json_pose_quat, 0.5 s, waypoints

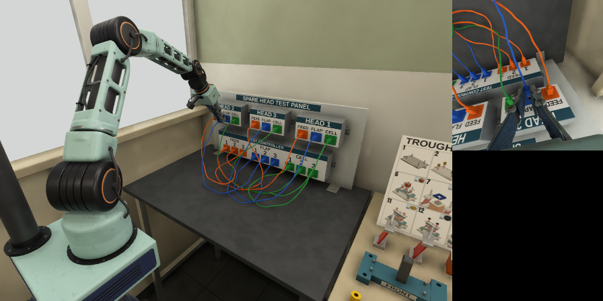R 713 207 232, 57 0 -82, 1 100 0, 13. Base. Camera -134 -508 570, 71 57 -41, 62 -79 -3
{"arm": {"position": [0.713, 0.207, 0.232], "rotation": [0.300, 0.003, 0.954, 0.001], "gripper": 0.013}, "base": [0.000, 0.000, 0.000]}

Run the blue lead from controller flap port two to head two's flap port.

{"arm": {"position": [0.734, 0.207, 0.232], "gripper": 0.000}}
